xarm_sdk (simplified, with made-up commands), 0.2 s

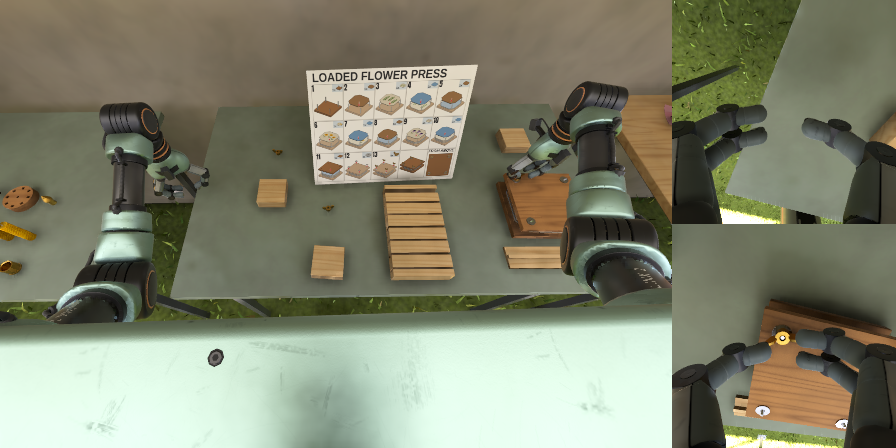R 551 -527 78, 0 0 -100, 24 -97 0, 21, tips 0 -20 130, 12 18 130, -12 18 131. L 534 376 73, 0 0 -100, 35 -94 0, 30, tips 0 24 130, 12 -23 131, -12 -23 131. Base. Camera 117 -3 683, 45 -1 -89, -3 -100 0
right.set_servo_cartesian([551.1, -526.7, 77.9, -180.0, 0.2, 14.0])
right.set_gripper_position(141)
right.move_thumb(0.0, -19.9, 129.7)
right.move_index(11.5, 18.0, 130.5)
right.move_middle(-11.5, 18.1, 130.6)
left.set_servo_cartesian([533.8, 376.4, 72.8, 179.9, 0.0, 20.4])
left.set_gripper_position(202)
left.move_thumb(0.0, 24.5, 129.7)
left.move_index(11.5, -22.8, 130.8)
left.move_middle(-11.5, -22.6, 130.7)
base.move(0.0, 0.0, 0.0)

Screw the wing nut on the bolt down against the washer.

right.set_servo_cartesian([552.4, -526.2, 77.6, -179.9, 0.2, 42.0])
right.set_gripper_position(142)
right.move_thumb(0.0, -19.8, 129.8)
right.move_index(11.5, 18.1, 130.1)
right.move_middle(-11.5, 18.1, 130.4)
left.set_servo_cartesian([534.1, 376.4, 72.4, 179.9, 0.1, 20.4])
left.set_gripper_position(204)
left.move_thumb(0.0, 25.0, 129.6)
left.move_index(11.5, -23.3, 130.7)
left.move_middle(-11.5, -22.7, 130.7)
base.move(-0.2, -0.2, 0.0)
